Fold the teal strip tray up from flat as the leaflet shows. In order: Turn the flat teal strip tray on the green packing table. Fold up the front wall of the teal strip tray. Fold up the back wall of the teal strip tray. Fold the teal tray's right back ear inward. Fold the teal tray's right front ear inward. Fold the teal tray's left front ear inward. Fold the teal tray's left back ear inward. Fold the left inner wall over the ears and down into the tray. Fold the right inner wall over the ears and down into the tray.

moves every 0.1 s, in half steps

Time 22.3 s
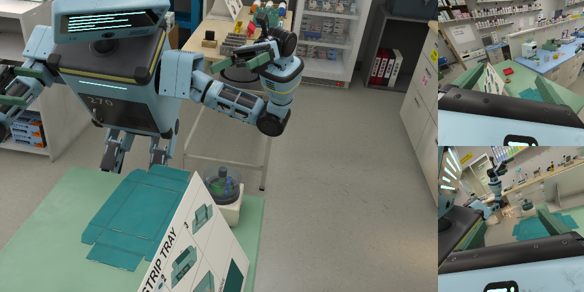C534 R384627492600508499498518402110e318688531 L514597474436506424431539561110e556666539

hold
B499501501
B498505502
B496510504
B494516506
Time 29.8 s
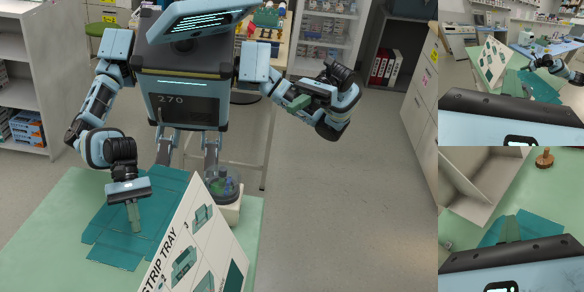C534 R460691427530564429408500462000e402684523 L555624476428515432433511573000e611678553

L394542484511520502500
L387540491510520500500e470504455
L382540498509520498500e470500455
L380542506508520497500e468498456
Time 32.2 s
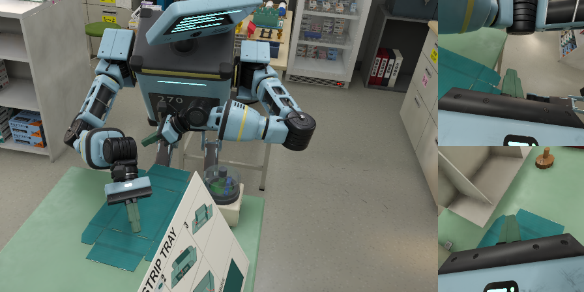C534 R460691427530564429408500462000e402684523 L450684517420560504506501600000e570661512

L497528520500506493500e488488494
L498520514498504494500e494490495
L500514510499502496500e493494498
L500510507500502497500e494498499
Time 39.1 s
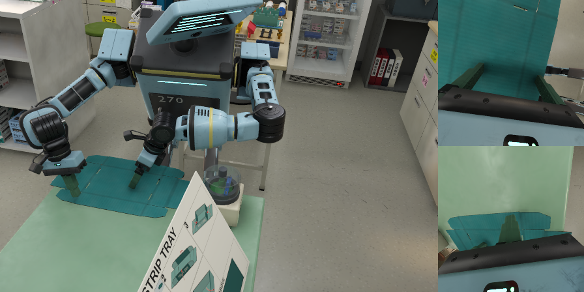C534 R410700470526596492405527515000e366679537 L447705503459591510519498598110e547652506

R534508475532504486500e543464451
R534508475533502488500e549462452
R534506475532502489500e554460453
R531506477529504489500e552462459
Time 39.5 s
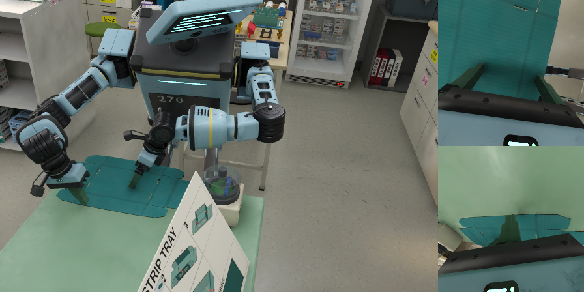C534 R417701465534593513408531523000e377670527 L447705503459591510519498598110e547652506

R524506482523504491500e547468466
R512504489514502495500e530480480
hold
hold
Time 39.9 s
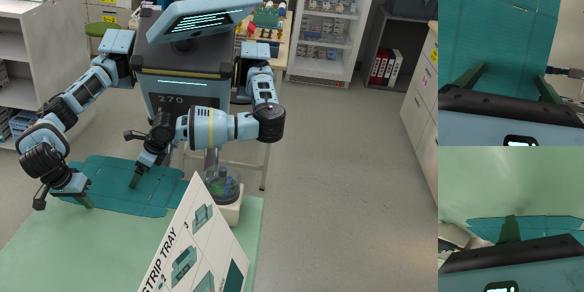C534 R421701462540588525410532530000e384666522 L447705503459591510519498598110e547652506

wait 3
R499502498
hold
R499502498
hold
hold
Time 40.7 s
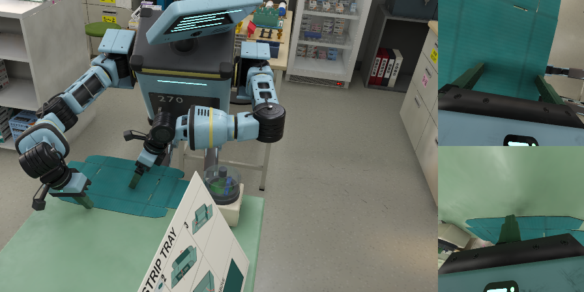C534 R421702462540588525410532529000e383666522 L447705503459591510519498598110e547652506

L500506500500500500500
L500502500496500501500
L501502502490500503500
R500502500 L501504502481500504500
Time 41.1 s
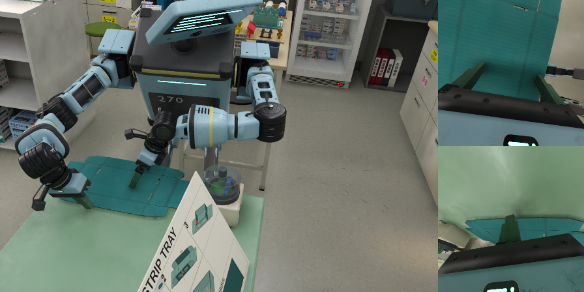C534 R421702462540588525410532530000e383666522 L447706503458591503519505598110e547651506

R498512504 L501506502476500505500
R495522506e485500506 L501506502476500505500
R494518505 L500506500476500505500
R497506502 L500506500480500503500
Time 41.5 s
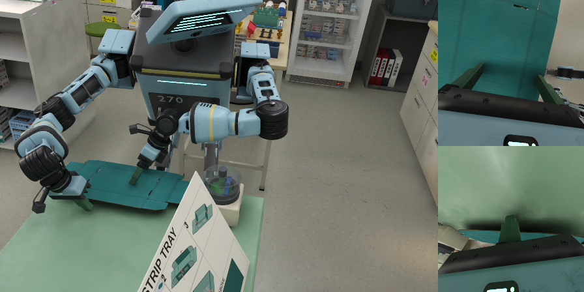C534 R420705463540588525410532529000e381666523 L447706503454588487518524595110e549649506

R503500508 L500506500490500503500
R505500516
R503500520
R503500518 L500506500502500499500
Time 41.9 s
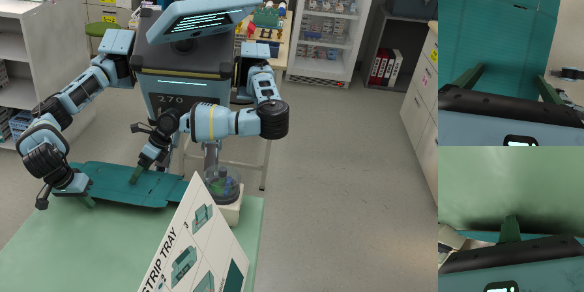C534 R421705466540588525410532529000e378668525 L447706503454587484518527595110e550649506

R502500509 L500504500512500496500
L500502500524500492500
R501500502 L502500499530500493500
L500500497531500495500
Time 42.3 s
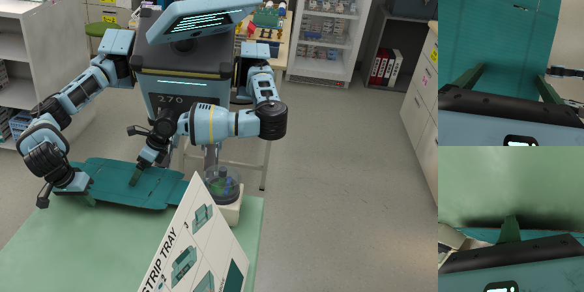C534 R421705467540588525410532530000e377668526 L447705503457590499519510598110e548649506

R502498503 L500502497528500494500
R501496504 L500506497524498495500
L499510498
R500496503500500500500 L500512500506500498500
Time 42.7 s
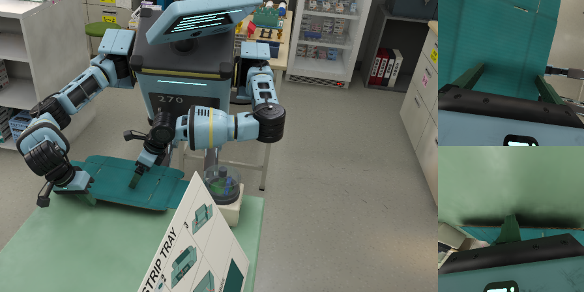C534 R421704468540588525410532529000e377668526 L447705503459591510519498598110e547652506

R503488510493500500500 L502512499
R504480519485500503500
R506480525478500504500
R506484528472500506500
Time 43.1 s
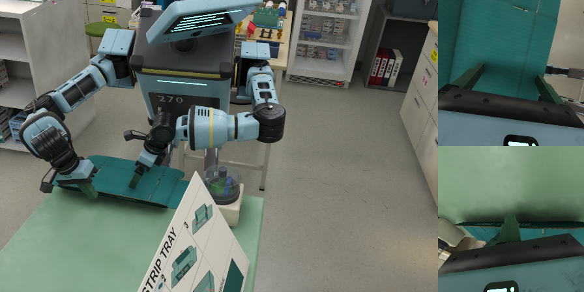C534 R422700472537592513409534525000e370669530 L447705503459591510519498598110e547652506

R505488531469500505500
R506492532469500505500
R505498531468498506500
R505502526465498506500
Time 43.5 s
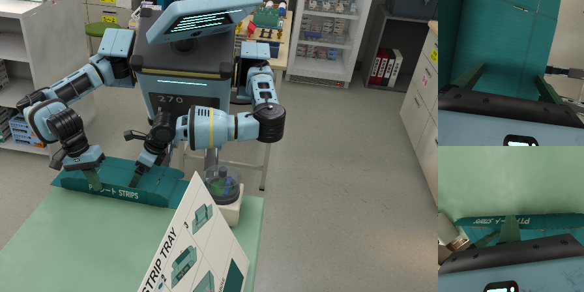C534 R423699478533594489407534517000e360671539 L447705503459591510519498598110e547652506

R504504522463500507500
R504504519465500506500e471516539
R505504516469500505500
R504506512472500506500
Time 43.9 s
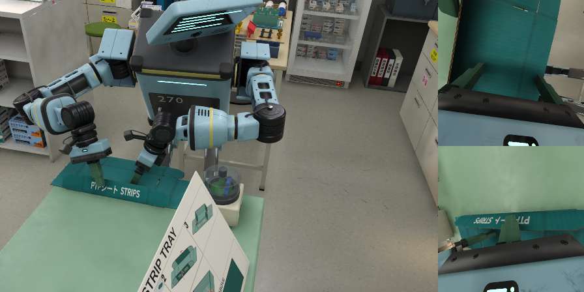C534 R424699482528590466406533508000e354673547 L447705503459591510519498598110e547652506

R502506509478500504500
R501506504485498503500
R498502494491492504500
R499496481493484508500
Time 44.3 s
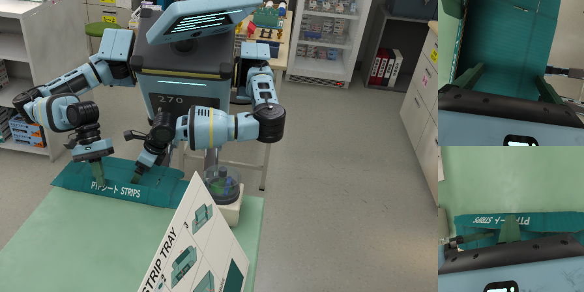C534 R424700482527586457405530501000e351674551 L447705503459591510519498598110e547652506

R497488470494476512500
R496484464493470515500 L500510500506498498500
R493482460492468516500 L502504499506492501500
R493480460489466515500 L500496497504484505493e513492501
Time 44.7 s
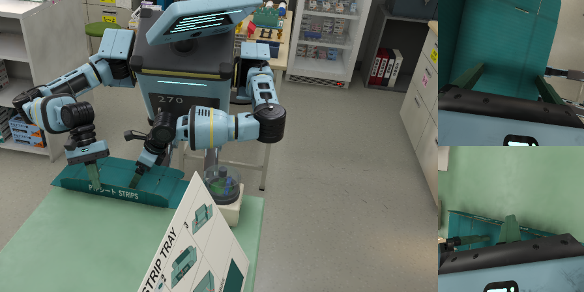C534 R423696474527587458404519478000e354672547 L447705503457590509516498599110e547652506

R494476465489466515500 L502484496500476507500
R494474468489468515500 L499470496500470510474
R492474469491468514500 L497466492498468511500
R490476470491468514500 L493470488498466511471
